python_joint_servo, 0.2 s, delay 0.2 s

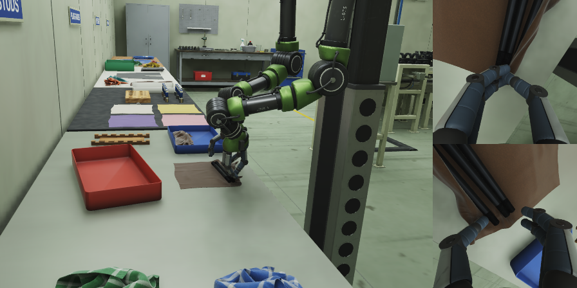R joints -31 -14 92 15 -84 53, 340 -82 855, 39 -13 -91, 82 -40 41, 56, tips 0 -37 145, 12 36 147, -12 35 147. L joints -14 -4 79 24 -112 29, 335 100 857, -3 -10 -99, -97 -25 5, 0, tips 0 3 144, 12 0 146, -12 0 146. Torso joints 830. Base. Camera 668 1257 1316, -22 -93 -29, -98 21 4
right.servo_j([-0.546, -0.252, 1.601, 0.257, -1.468, 0.925])
right.gripper.move(0.056)
right.move_thumb(0.000, -0.037, 0.145)
right.move_index(0.012, 0.036, 0.147)
right.move_middle(-0.012, 0.035, 0.147)
left.servo_j([-0.242, -0.061, 1.386, 0.425, -1.949, 0.497])
left.gripper.move(0.000)
left.move_thumb(0.000, 0.003, 0.144)
left.move_index(0.012, 0.000, 0.146)
left.move_middle(-0.012, 0.000, 0.146)
torso.move(0.830)
base.move(0.000, 0.000, 0.000)

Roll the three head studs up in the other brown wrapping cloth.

right.servo_j([-0.526, -0.229, 1.583, 0.254, -1.478, 0.908])
right.move_thumb(0.000, -0.038, 0.146)
left.move_thumb(0.000, -0.017, 0.133)
left.move_index(0.012, 0.017, 0.136)
left.move_middle(-0.012, 0.017, 0.136)
